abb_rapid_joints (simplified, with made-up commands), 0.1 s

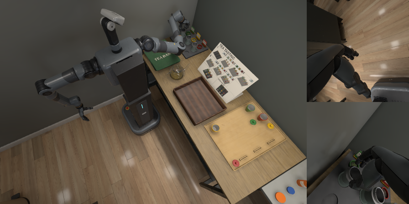R joints -26 59 31 92 28 -80 69, 298 -775 959, -2 -2 -100, 4 -100 2, 50, tips 16 13 124, 26 79 125, 6 80 125, -13 42 58. L joints 16 95 -94 95 -94 34 -64, 97 472 682, -15 -50 -85, 44 -80 40, 96, tips 17 13 122, 29 -106 123, 6 -107 125, -18 -107 121. Torso joints 690. Base. Camera -676 133 2000, 37 -18 -91, -52 -85 -4
T_ROB_R: MoveAbsJ [-26.4,58.7,31.3,92.3,28.2,-79.7,68.5], v10, fine, tool0;
T_ROB_R: g_MoveTo 50.4;
T_ROB_R: Set_thumb [16.5,12.7,123.5];
T_ROB_R: Set_index [26.5,78.9,124.9];
T_ROB_R: Set_middle [5.6,80.4,124.8];
T_ROB_R: Set_ring [-13.4,41.6,58.3];
T_ROB_L: MoveAbsJ [15.7,94.7,-93.9,94.6,-94.3,34.4,-64.1], v10, fine, tool0;
T_ROB_L: g_MoveTo 96.0;
T_ROB_L: Set_thumb [16.9,12.6,122.0];
T_ROB_L: Set_index [29.1,-106.0,123.5];
T_ROB_L: Set_middle [5.6,-106.9,124.6];
T_ROB_L: Set_ring [-18.0,-107.0,121.0];
Set_torso [689.9];
Set_base [0.0,0.0,0.0];

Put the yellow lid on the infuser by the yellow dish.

T_ROB_R: MoveAbsJ [-28.1,60.5,35.0,94.2,30.7,-82.6,67.4], v200, fine, tool0;
T_ROB_R: g_MoveTo 54.7;
T_ROB_R: Set_thumb [16.5,10.3,123.5];
T_ROB_R: Set_index [27.0,81.8,124.8];
T_ROB_R: Set_middle [5.6,82.2,124.8];
T_ROB_R: Set_ring [-13.4,40.2,64.8];
T_ROB_L: MoveAbsJ [15.7,94.5,-93.9,94.4,-94.3,34.3,-64.2], v10, fine, tool0;
Set_torso [690.9];
